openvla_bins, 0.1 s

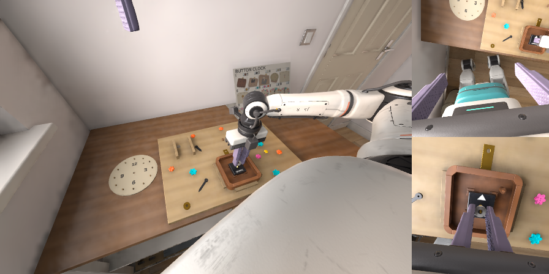R 133 99 555, 0 72 70, 95 -22 23, 20. L -139 -99 116, 0 72 70, 80 -42 43, 128. Base. Camera 540, 0 -72 -70

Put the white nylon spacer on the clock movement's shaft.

128 131 131 128 128 128 25 128 128 128 128 128 128 255 128 128 128
